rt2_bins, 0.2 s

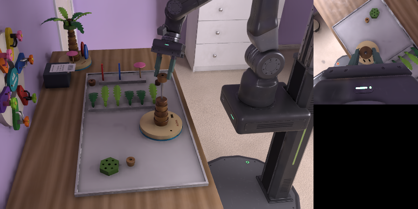R 465 63 243, 25 43 -87, 87 -50 0, 38. Base. Camera 625 1091 838, -11 -81 -57, -99 12 2

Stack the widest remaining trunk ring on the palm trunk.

0 128 128 112 128 128 128 190 128 128 128
